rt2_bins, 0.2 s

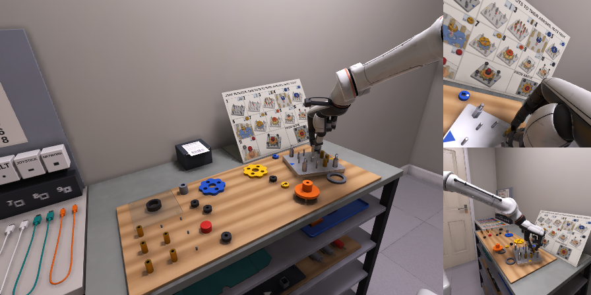R 587 -352 876, 5 -2 -100, 77 -64 5, 0, tips 21 51 177, 23 81 178, 9 64 89, -14 60 80, -31 60 73. Base. Camera 187 414 1257, 71 -56 -42, -65 -76 -8

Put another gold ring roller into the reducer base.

0 128 128 124 128 128 128 255 128 128 128 128 128 128 128 128 129 129 128 129 128 128 129 128 128 128
